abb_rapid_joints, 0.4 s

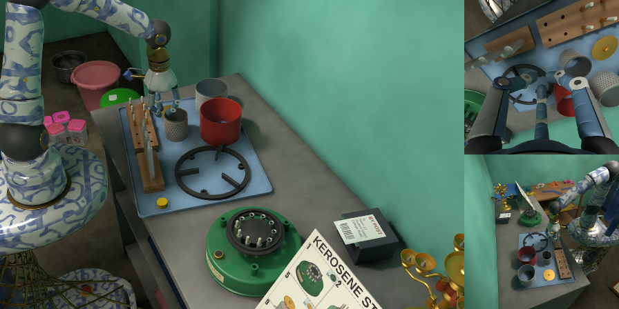R joints -71 23 -53 113 22 55 -34, 415 183 180, 0 0 -100, 75 66 0, 16, tips 0 -16 146, 14 8 146, -14 8 146. Torso joints 572. Base. Camera 284 -960 1052, 22 70 -68, 96 -26 4
MoveAbsJ [-71.1,23.3,-52.7,113.3,22.5,54.6,-34.3], vmax, fine, tool0;
g_MoveTo 16.4;
Set_thumb [0.0,-16.2,146.1];
Set_index [14.2,7.9,146.4];
Set_middle [-14.0,8.0,146.2];
Set_torso [572.1];
Set_base [0.0,0.0,0.0];

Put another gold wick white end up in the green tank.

MoveAbsJ [-77.6,28.7,-47.2,108.2,25.8,54.4,-24.9], vmax, fine, tool0;
g_MoveTo 16.7;
Set_thumb [0.0,-16.3,146.1];
Set_index [14.9,8.6,146.4];
Set_middle [-13.9,7.8,146.2];
